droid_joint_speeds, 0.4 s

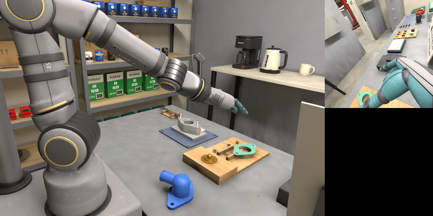R joints 38 -18 24 139 70 -3 24, 481 -92 1057, 84 31 -45, 21 -95 -25, 60, tips 13 -11 103, 13 88 104, 5 37 63. Torso joints 513. Base. Camera -52 -458 1266, 58 74 -34, 79 -61 2

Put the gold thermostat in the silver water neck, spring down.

[-1.21, 0.60, -0.34, -0.09, 0.66, -1.17, -0.27, 0.26, 0.000, 0.000, 0.000, 0.000, 0.000, 0.000, 0.000, 0.000, 0.000, -0.001, 0.000, 0.000, 0.000]
